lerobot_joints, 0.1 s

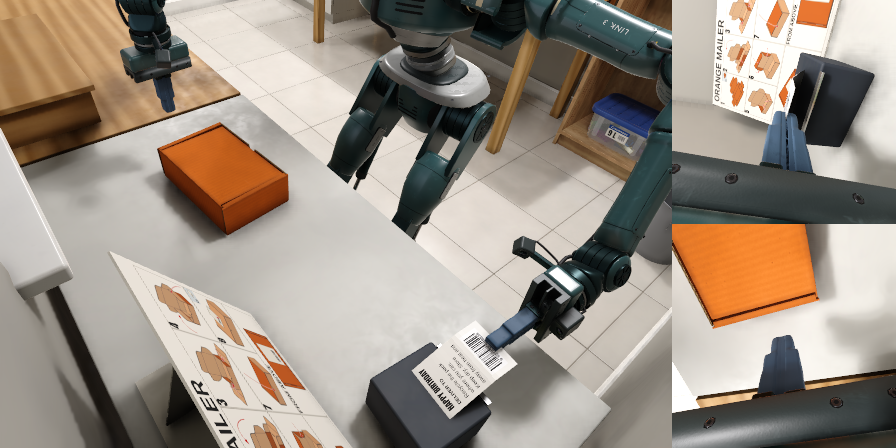R joints 84 31 -83 77 84 -92 -44, 550 -173 143, 0 1 -100, 100 -1 0, 0. L joints 51 90 -97 82 -114 -41 111, 473 566 115, 98 -16 -14, -14 3 -99, 0. Torso joints 334. Base. Camera 861 638 653, -49 -49 -72, -74 67 5
{"right_j1.pos": 83.8, "right_j2.pos": 31.4, "right_j3.pos": -83.4, "right_j4.pos": 76.9, "right_j5.pos": 84.5, "right_j6.pos": -91.6, "right_j7.pos": -44.1, "right_grip.pos": 0, "left_j1.pos": 51.2, "left_j2.pos": 90.1, "left_j3.pos": -96.9, "left_j4.pos": 82.4, "left_j5.pos": -113.8, "left_j6.pos": -40.9, "left_j7.pos": 111.4, "left_grip.pos": 0, "t1.pos": 334.2, "forward.pos": 0.0, "left.pos": 0.0, "turn_left.pos": 0.0}

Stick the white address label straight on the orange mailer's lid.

{"right_j1.pos": 83.8, "right_j2.pos": 31.4, "right_j3.pos": -83.4, "right_j4.pos": 76.8, "right_j5.pos": 84.5, "right_j6.pos": -91.5, "right_j7.pos": -44.2, "right_grip.pos": 0, "left_j1.pos": 51.3, "left_j2.pos": 93.5, "left_j3.pos": -96.4, "left_j4.pos": 89.1, "left_j5.pos": -108.8, "left_j6.pos": -41.7, "left_j7.pos": 105.5, "left_grip.pos": 0, "t1.pos": 334.2, "forward.pos": 0.0, "left.pos": 0.0, "turn_left.pos": 0.0}
